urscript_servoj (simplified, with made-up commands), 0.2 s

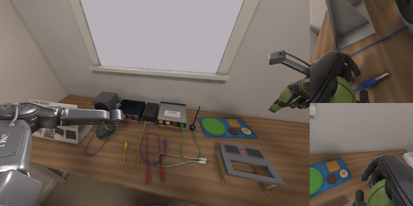R joints 136 65 -111 117 -107 95 -88, 462 -342 1034, 17 4 -99, 71 -70 10, 10, tips 17 29 107, 17 65 108, 6 43 74, -10 40 66, -22 39 59. L joints 90 55 -116 108 -119 98 -17, 428 376 725, 15 3 -99, 21 -98 0, 18, tips 17 -24 106, 17 -70 107, 6 -44 74, -10 -40 66, -21 -39 60. Torso joints 291. Base. Head 11 38. Camera 106 17 1273, 77 15 -61, 19 -98 0
right: servoj([2.3682, 1.1343, -1.9298, 2.0450, -1.8681, 1.6573, -1.5386])
right: rq_move(229)
right: set_thumb([0.017, 0.029, 0.107])
right: set_index([0.017, 0.065, 0.108])
right: set_middle([0.006, 0.043, 0.074])
right: set_ring([-0.010, 0.040, 0.066])
right: set_little([-0.022, 0.039, 0.059])
left: servoj([1.5688, 0.9612, -2.0173, 1.8792, -2.0755, 1.7047, -0.3005])
left: rq_move(208)
left: set_thumb([0.017, -0.024, 0.106])
left: set_index([0.017, -0.070, 0.107])
left: set_middle([0.006, -0.044, 0.074])
left: set_ring([-0.010, -0.040, 0.066])
left: set_little([-0.021, -0.039, 0.060])
set_torso([0.291])
set_base([0.000, 0.000, 0.0000])
set_head([0.1956, 0.6612])

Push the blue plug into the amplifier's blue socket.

right: set_index([0.017, 0.064, 0.108])
right: set_middle([0.006, 0.043, 0.073])
right: set_little([-0.021, 0.039, 0.059])
left: servoj([1.5312, 0.9410, -2.0262, 1.8360, -2.1002, 1.6630, -0.3045])
left: rq_move(207)
left: set_thumb([0.017, -0.024, 0.107])
left: set_index([0.017, -0.070, 0.108])
left: set_middle([0.006, -0.044, 0.075])
left: set_little([-0.022, -0.039, 0.059])
set_base([0.000, 0.000, 0.0002])
